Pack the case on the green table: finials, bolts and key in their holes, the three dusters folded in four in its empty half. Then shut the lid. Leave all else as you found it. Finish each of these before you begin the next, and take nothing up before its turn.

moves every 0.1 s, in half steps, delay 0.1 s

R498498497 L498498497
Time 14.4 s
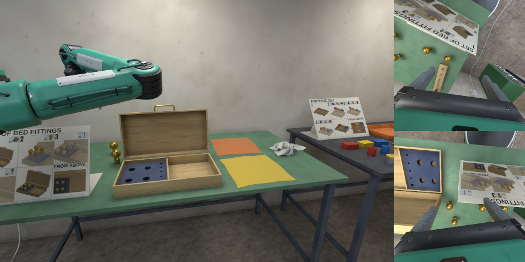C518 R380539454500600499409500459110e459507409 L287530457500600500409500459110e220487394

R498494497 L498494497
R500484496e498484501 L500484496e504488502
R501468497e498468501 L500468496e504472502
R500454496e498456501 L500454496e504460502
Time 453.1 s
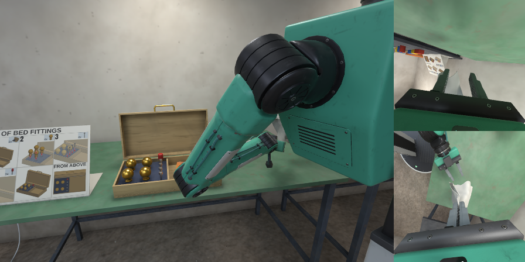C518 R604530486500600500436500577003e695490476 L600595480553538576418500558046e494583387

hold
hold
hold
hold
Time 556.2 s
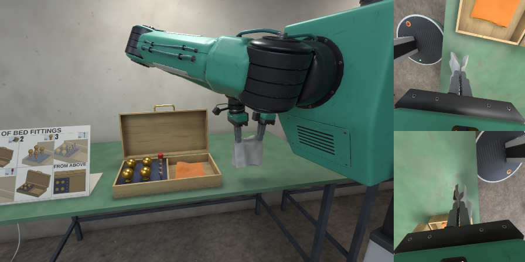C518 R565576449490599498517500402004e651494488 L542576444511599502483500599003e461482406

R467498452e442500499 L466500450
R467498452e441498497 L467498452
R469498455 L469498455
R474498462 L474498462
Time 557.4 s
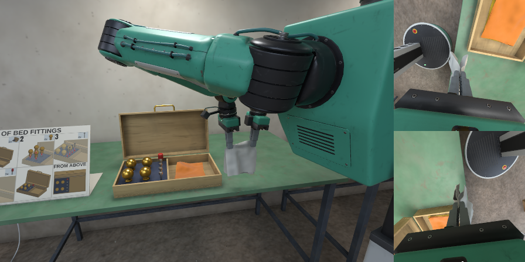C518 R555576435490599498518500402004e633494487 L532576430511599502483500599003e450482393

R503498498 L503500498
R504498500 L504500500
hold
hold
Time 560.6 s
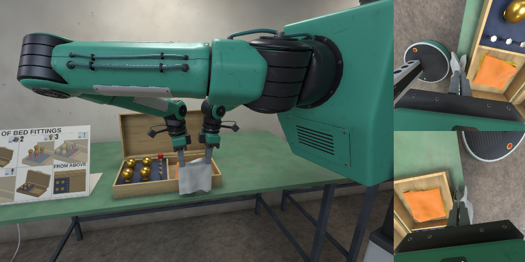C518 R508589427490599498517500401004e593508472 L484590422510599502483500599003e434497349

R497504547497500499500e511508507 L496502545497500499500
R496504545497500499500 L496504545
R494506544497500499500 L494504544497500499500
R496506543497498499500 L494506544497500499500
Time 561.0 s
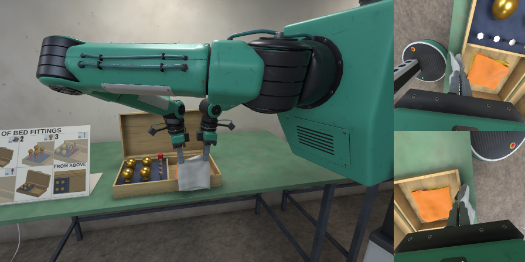C518 R506591437490599496517498401004e595510473 L483591431511599500483502599003e435497359

R496508543497498499500 L496506543496500500500e510498550
R496508543497500499500 L496508543496502500500e514496555
R496510543496500500500 L494508544496502500500
R496512543496500500500 L495510541497500499500
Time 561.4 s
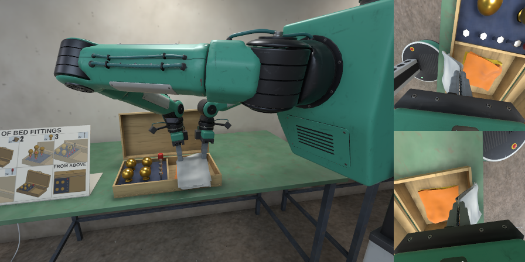C518 R504593446491599493517495402004e597512474 L481593441511599496484506598003e437496369

R498514542494500499500 L495512541497500499500
R497512537 L496514538496500500500
R497512533497500499500 L497512533494500499500
R499510524497500499500 L498510523
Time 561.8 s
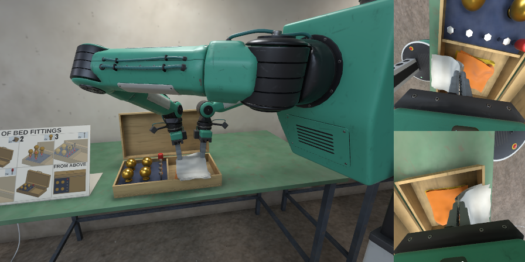C518 R503596454492599490517491402004e598516474 L480596449512599493484509598003e440499377

R499506517497500499500 L499506517
R501502509 L500502507498500501500
hold
hold
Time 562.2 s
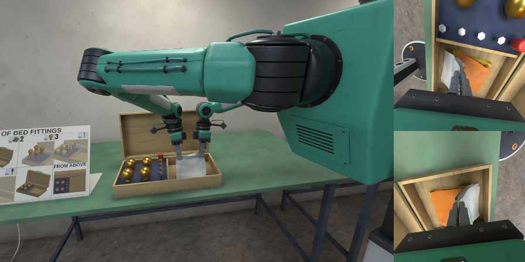C518 R503597457492599488517490402004e597518473 L479597451512599491484511598003e441500380

hold
hold
hold
R504496500
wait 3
R502502503 L500500504
R501506509498498501500 L499504510
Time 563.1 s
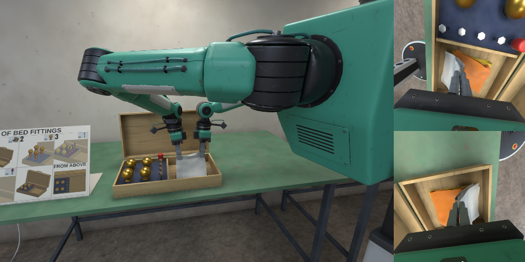C518 R503597457492599488517490402004e598518473 L479597451512599491484510598003e441500380

R501510516 L501510516
R499512522497500499500 L499512522498502501500
R499514524 L498514527
R498518527 L497518528e516510537
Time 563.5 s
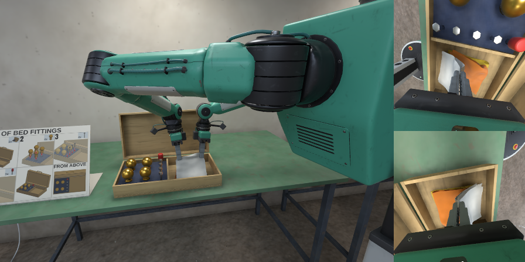C518 R502600460492599487518488402004e597520473 L479600455512599491484511598003e443502384

R498520530500500500500e489514490 L497520528500500500500
R499520529e486514490 L497518528500500500500
R499520529e485516488 L498520527
R499524524 L499522524
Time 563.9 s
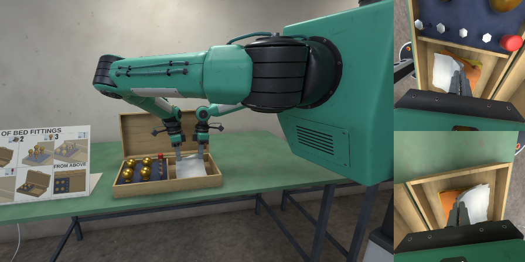C518 R501604467492599486518488402004e596523471 L478605462512599490484512598003e446505390

R499524522 L499524522
R500522519 L499522517
R501516513 L499518513
R503512508 L501512509
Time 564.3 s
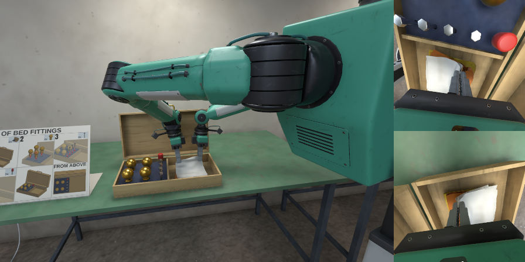C518 R500610471492599486518488402004e594527469 L477610466512599490484512598003e449509394

L500504504
R503500501
hold
hold
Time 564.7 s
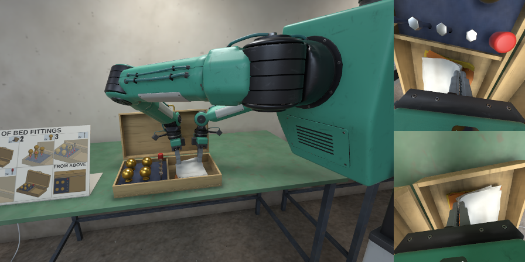C518 R500611472492599486518488402004e594527469 L477611467512599490484512598003e449509395

R503498498500500500516 L502498499500500500517
hold
hold
hold
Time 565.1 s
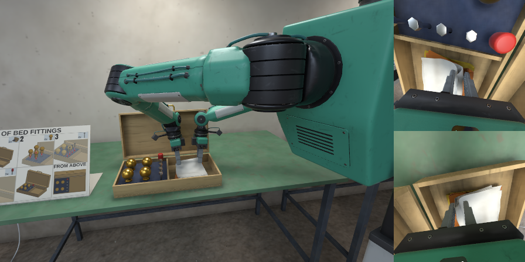C518 R500611472492599486518488402020e594527469 L477611467512599490484512598020e449509395

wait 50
L503496498
hold
hold
hold
R503488501 L503488501
R503478501503500501500 L502478503503500501500
R503466501506500501500 L502466503506500501500
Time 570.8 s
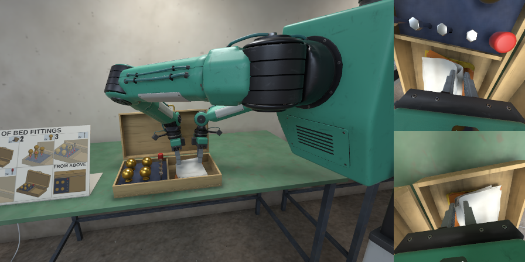C518 R500610472492599486518488402020e594526469 L477610467512599490484512598020e449508394

R503458498508500502500 L503458498507500503500
R504450491508500502500e507464512 L504450488508500502500
R505448482508500502500e503460512 L506448480508500502500
R506448475507502500500 L506448475508498502500e484466467
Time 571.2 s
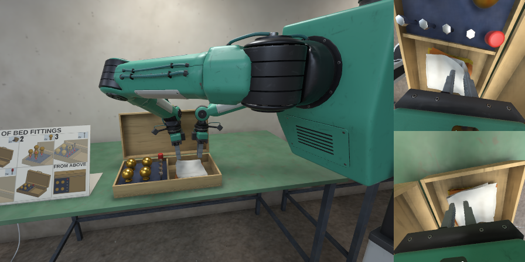C518 R500601471491599492518494402020e596519472 L477601466511599496484506599020e445503389

R506448472506502501500 L506450472506498501500
R506448472504500502500 L506448472503500501500
R507450474503500501500 L506450472503500501500
R507454474503500501500 L507454474
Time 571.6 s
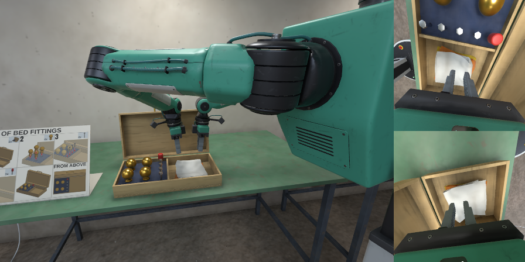C518 R501591466490599496517498402020e598512475 L478591461510599500483502599020e442497381

R506458475503500501500 L507460477503500501500
R504468481e497474499 L507468481
R505476485e497484499 L506476487
R505486492e497494499 L505486492e500494500
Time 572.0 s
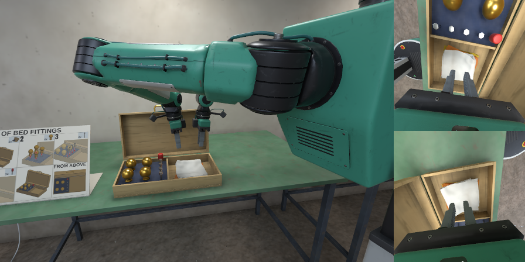C518 R502583462490599498517500402020e598506475 L479584457510599502483500599020e440494376

R505496497500500500500
hold
R503500498
hold
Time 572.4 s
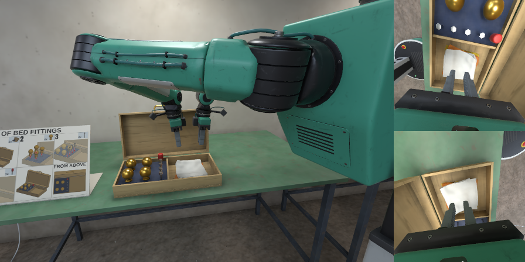C518 R502583461490599498517500402020e599506475 L479583456510599501483500599020e440493376

hold
hold
R501498497
hold
hold
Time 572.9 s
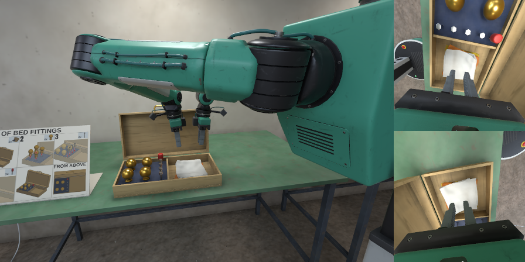C518 R502583461490599498517500402020e598506475 L479583456510599501483500599020e440493376

hold
R513496499500500500540 L498482501503500501511
R523494499500500500540 L496466505
R535492499500500500540 L494448509504498502500
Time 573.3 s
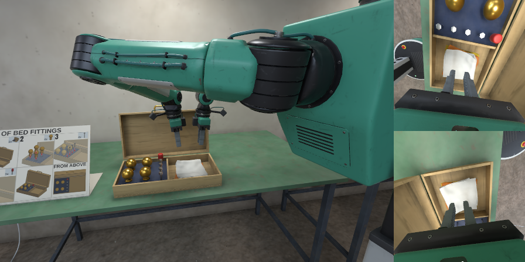C518 R503582461490599498517500402020e600506476 L478581457510599502483499599031e440492375

R544490498500500500540 L491436513505498504500
R553488497500500500540 L488424515505500504500e502468492
R557488497500500500540 L486414516507500503500e504466495
R563488498500500500540 L487412520508500505500e505468497
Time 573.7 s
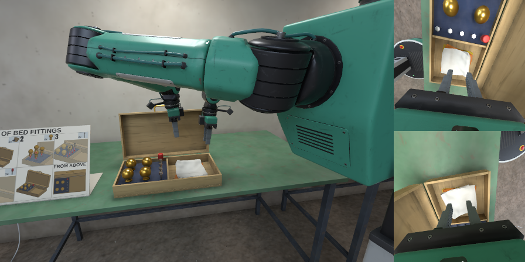C518 R512581461490599498518500402054e609503481 L476568460508600506483496598031e440486372

R567488498500500500540 L484414524506500506500e506474501
R573488496500500500528 L481418531506500506500e509474511
R579488497 L480422536508498505500e511472514
R584488499 L477426543509498506500e515470519
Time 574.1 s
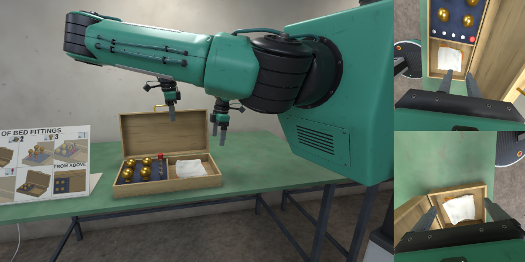C518 R526578461490599499517500402110e622500485 L471550466504599511483490598031e441480372

R589488498 L475430547507500507500
R591486497e577484513 L477438550506500506500
R591488497e583484511 L477446553505500504500
R589488496e583486507 L477460557503500505500
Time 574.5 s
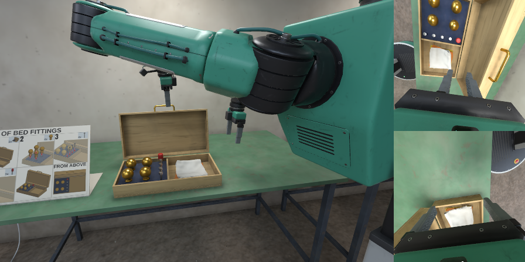C518 R544576461490599499517501402110e639497488 L466537476501599516483485597031e444475378

R591490497e582488503 L476474560503500505500
R591492497 L478490563
R589488498 L480494565e531504563
R583490497 L485502562501500502500
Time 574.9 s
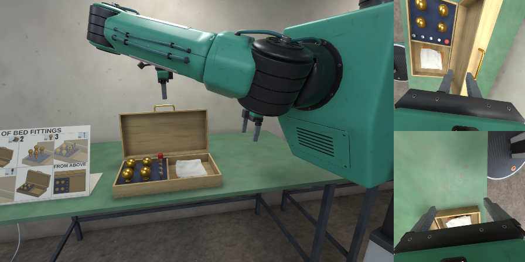C518 R562574461490599499518501402110e657494488 L460533489499599517483483597031e450475389

R573492496 L486506553502500503500
R559496496 L488506541
R541496498 L490502530
R522496498 L495500515
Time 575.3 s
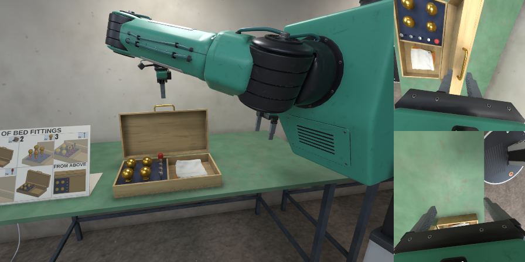C518 R576573461490599499517501402110e669494486 L457534500497598517484483597031e455477398

hold
R501498497
hold
hold
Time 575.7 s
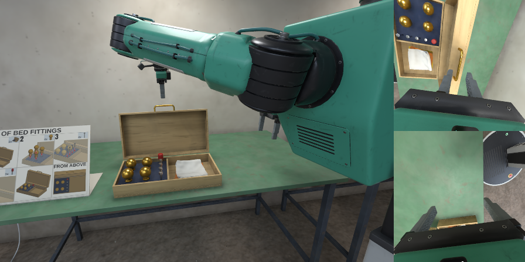C518 R578573461490599499518500402110e670493486 L457534501497598517483482597031e455477398

R502498499498502501500
L502502499
R501500497500500500500 L500512500
R501500497 L501524502
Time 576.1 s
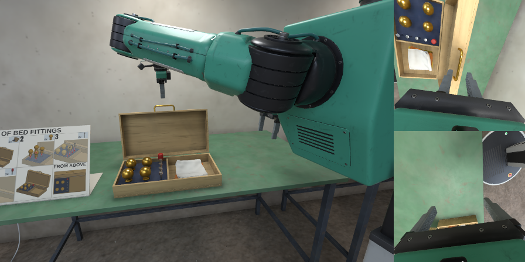C518 R578573461490599498517500401110e671494486 L457535502497598517483482597031e455478398

L500536504
L500542504e507516515
L500546504
L499538503
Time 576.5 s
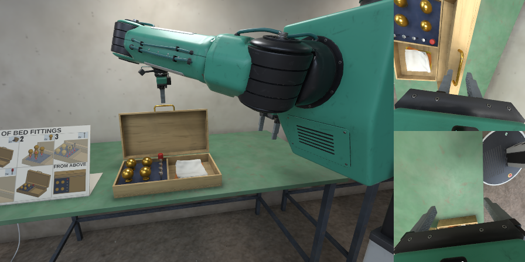C518 R578573461490599498517500401110e670494486 L457543503497598517484483597031e455481400

L499530503
L500518500
hold
hold
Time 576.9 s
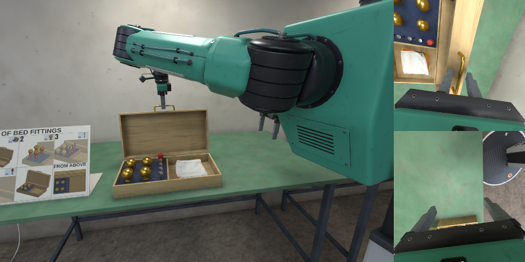C518 R578573461490599498517500401110e670494486 L456549504497598517484482597031e455484401

hold
L501498497
L501498497498498501500
L499500498
L501498497500500500500
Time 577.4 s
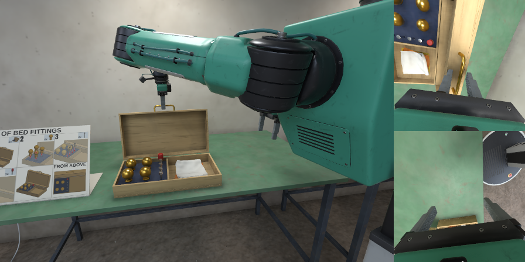C518 R578573461490599498517500401110e670494486 L456549503497599517483483597031e456484401

L501498497
hold
hold
L502498496500500500497
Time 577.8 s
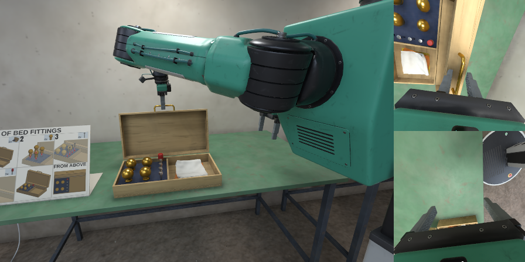C518 R578573461490599498517500401110e670494486 L456549503497599517483483597031e456484401

hold
hold
L502498499500500500497
hold
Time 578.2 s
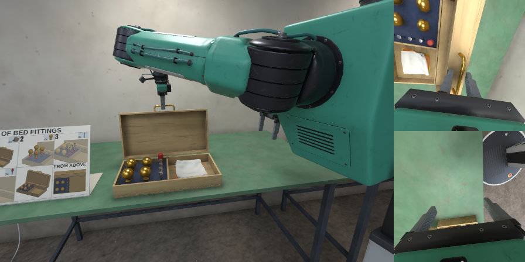C518 R578573461490599498517500401110e670494486 L456549503497599517483483597025e455484401

L502498499500500500497
hold
L501498497501500502497
hold
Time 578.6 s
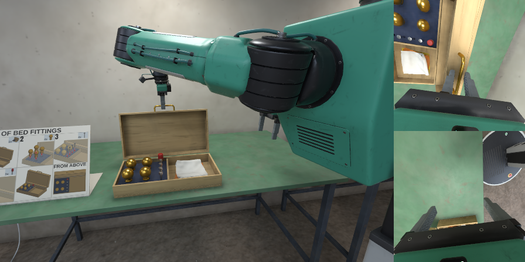C518 R578573461490599498517500401110e670494486 L456549504497599517483483597019e456484401

L502496496500500500497
hold
L501498497500500500497
hold
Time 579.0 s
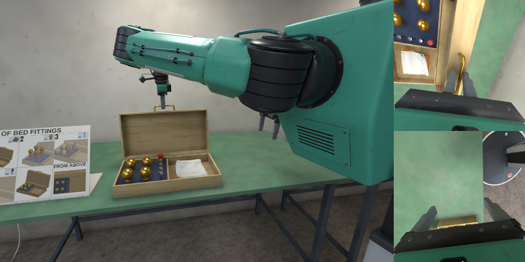C518 R578573461490599498517500401110e670494486 L456549503497599517483483597013e455484401

L501498497500500500497
hold
L503498498500500500497
hold
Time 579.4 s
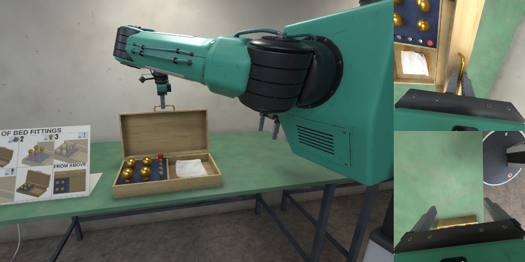C518 R578573461490599498517500401110e670494486 L456549503497599517483483597008e456484401

hold
hold
L502498496
L502498496500498500496
hold
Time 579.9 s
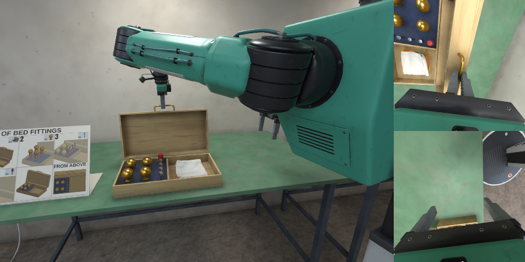C518 R578573461490599498517500401110e670494486 L456549503497599517484483597007e455484401

hold
L505496490503498501508
L507494481504498500500
L507492470506498501500
L509490461507498500500
